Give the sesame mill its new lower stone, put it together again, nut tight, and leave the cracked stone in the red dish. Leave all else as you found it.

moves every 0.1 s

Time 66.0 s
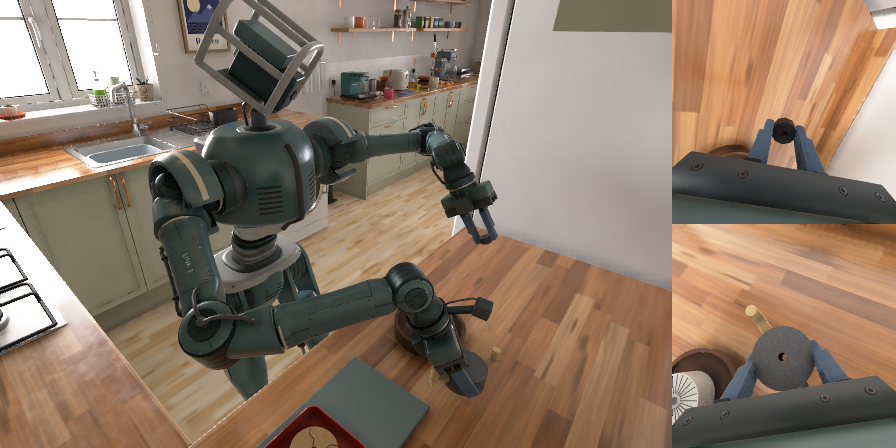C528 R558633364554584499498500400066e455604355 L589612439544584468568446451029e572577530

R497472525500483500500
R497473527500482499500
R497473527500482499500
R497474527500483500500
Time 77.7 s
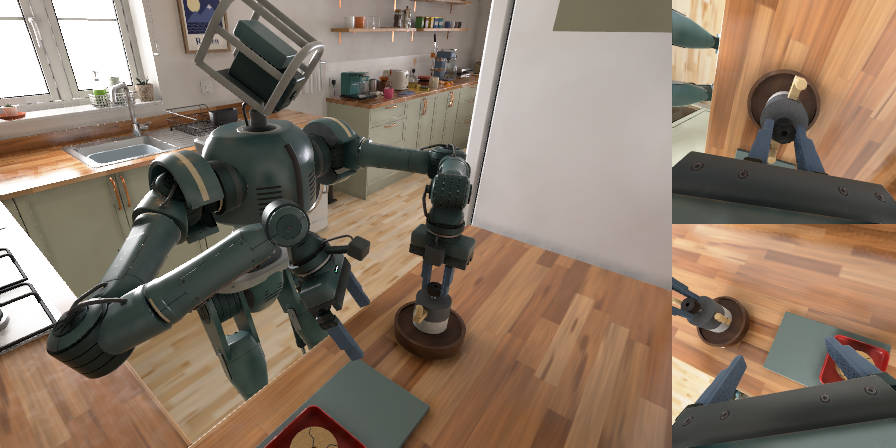C528 R511609364553584492485500401110e418595344 L551621402500600500581500442029e570577474

L500503500
hold
hold
L500502500
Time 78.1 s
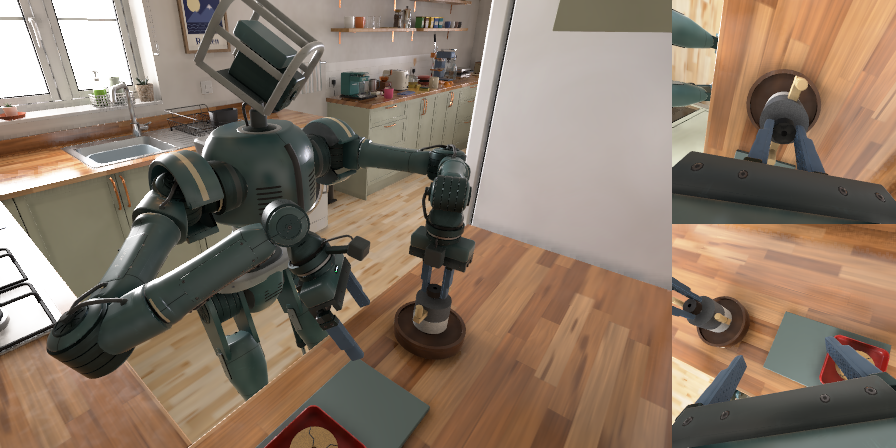C528 R511609364553584492485500401110e418595344 L551622402500600500582500442029e570578474

L500504500500504500500
L500503500500523500500
L500501500500543500500
L500501500500552500500
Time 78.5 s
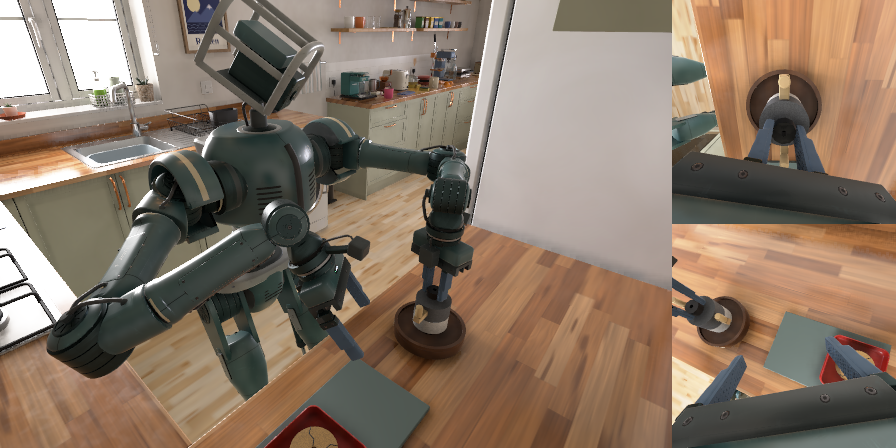C528 R511609364553584492485500401110e418595344 L551623402500600501549501413029e570578474

L500501500500553500500
L500501500500554500500
L500501500500554500500
L500501500500554500500
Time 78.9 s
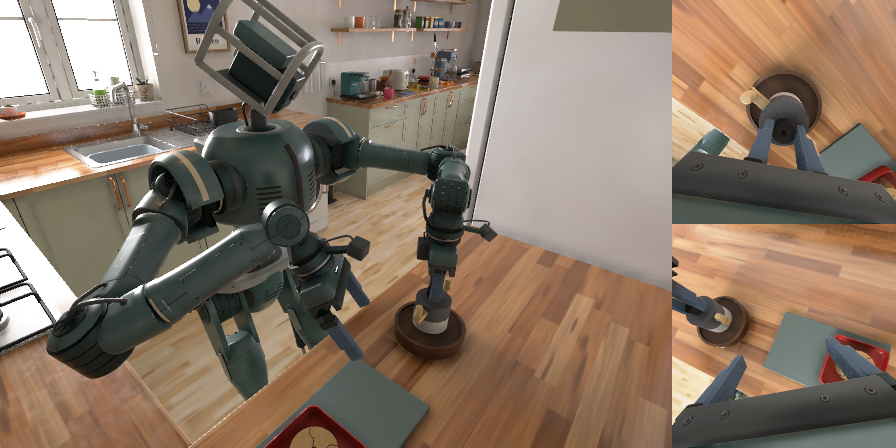C528 R511609364553584492485500401110e418595344 L551623402500600501471501404029e570578474

L500501500500554500500
L500501500500554500500
L500501500500554500500
L500501500500554500500
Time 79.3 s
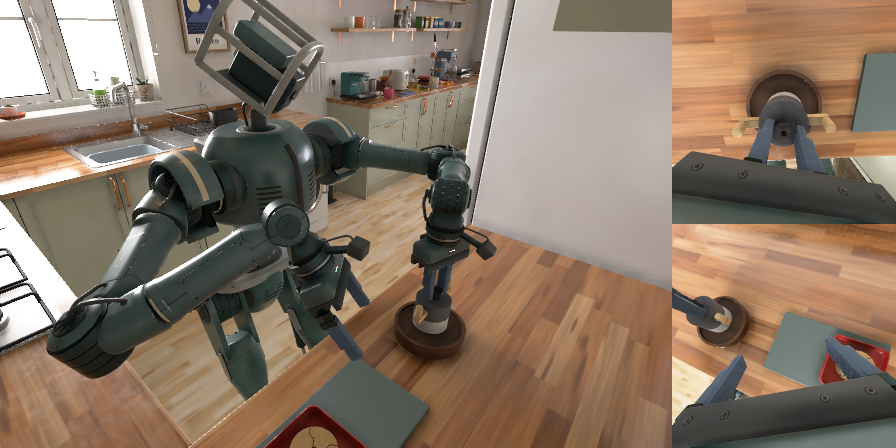C528 R511609364553584492485500401110e418595344 L551623402500600501410500456029e570578474

L500501500500554500500
L500501500500554500500
L500501500500554500500
L500501500500554500500
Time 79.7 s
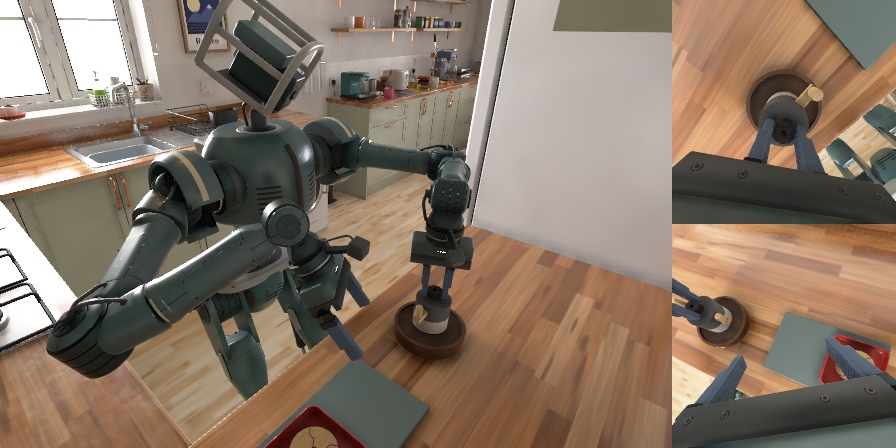C528 R511609364553584492485500401110e418595344 L551623402500600501406500535029e570578474

L500501500500554500500
L500501500500554500500
L500501500500554500500
L500501500500554500500
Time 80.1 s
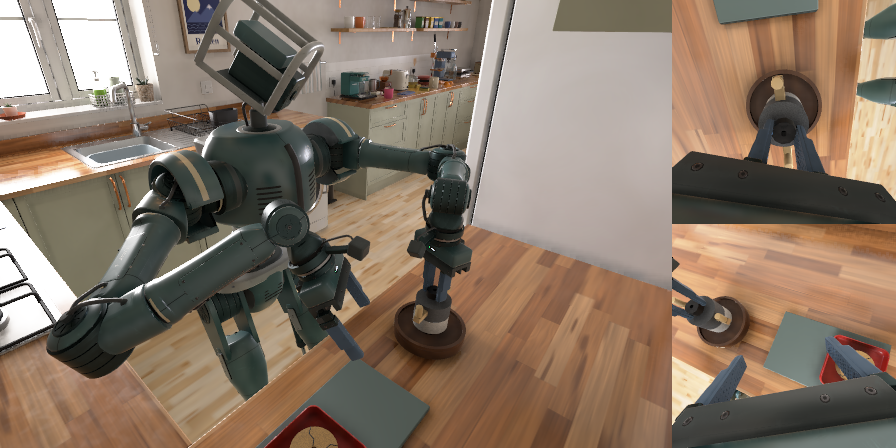C528 R511609364553584492485500401110e418595344 L551623402500600501462499592029e570578474

L500501500500554500500
L500501500500555500500
L500501500500554500500
L500501500500554500500
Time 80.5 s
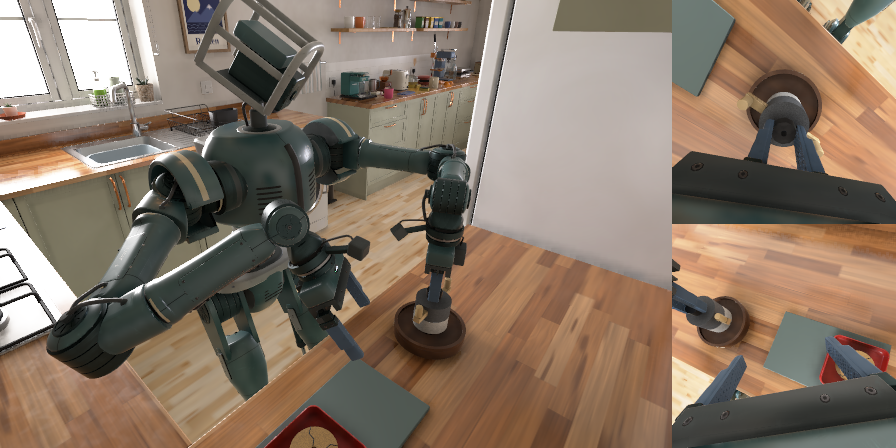C528 R511609364553584492485500401110e418595344 L551623402500600501541499591029e570578474

L500501500500554500500
L500501500500554500500
L500501500500554500500
L500501500500554500500
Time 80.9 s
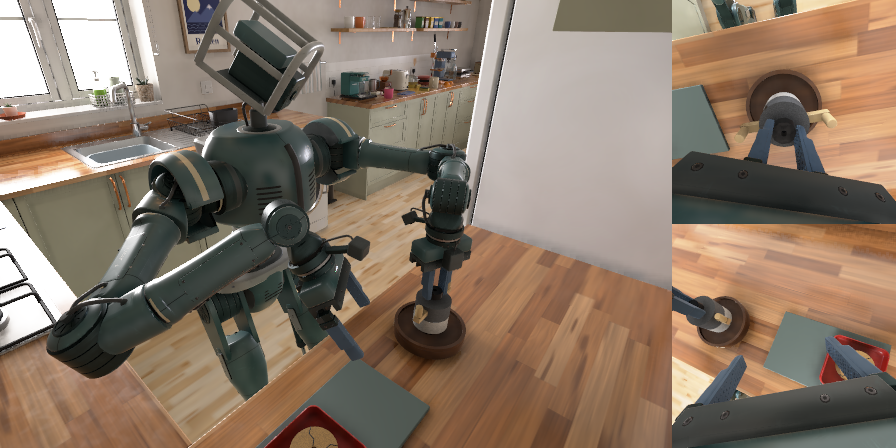C528 R511609364553584492485500401110e418595344 L551623402500600501595500532029e570577474

L500501500500550500500
L500501500500531500500
L500501500500511500500
hold
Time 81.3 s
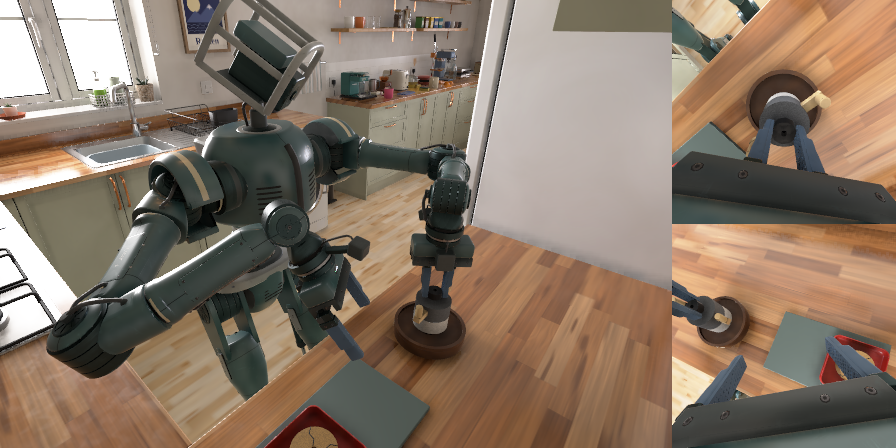C528 R511609364553584492485500401110e418595344 L551623402500600501600500494029e570577474

hold
L500501500500500500510
L500501500500500500509
hold
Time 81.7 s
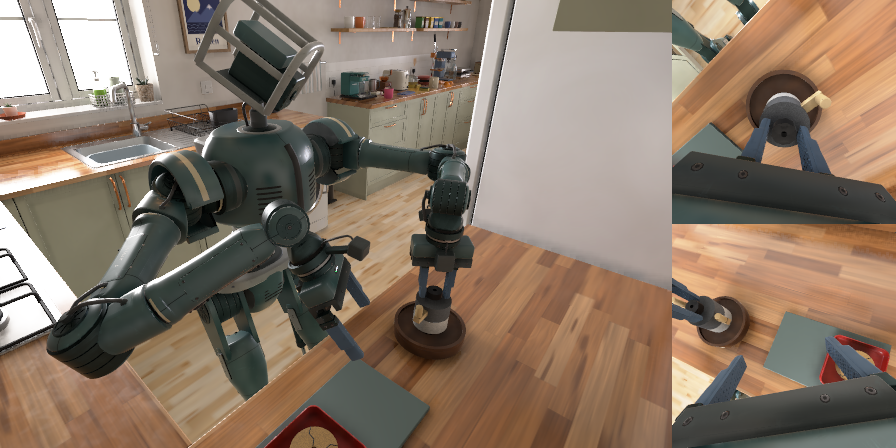C528 R511609364553584492485500401110e418595344 L551623402500600501600500494038e570578474

hold
L500499500500496500500
L500499500500478500500
L500500500500458500500
